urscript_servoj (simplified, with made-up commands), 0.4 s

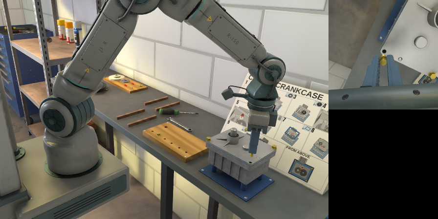R joints 59 29 19 100 -11 53 -156, 422 -360 177, 0 0 -100, 86 51 0, 11. Torso joints 553. Base. Camera -213 -694 582, 61 68 -40, 75 -66 2
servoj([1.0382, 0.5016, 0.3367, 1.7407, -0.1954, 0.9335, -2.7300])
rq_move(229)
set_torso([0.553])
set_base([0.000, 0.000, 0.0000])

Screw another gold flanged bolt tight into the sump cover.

servoj([1.0275, 0.5262, 0.3302, 1.7588, -0.2112, 0.8891, -2.7216])
rq_move(238)
set_base([0.000, 0.000, 0.0002])
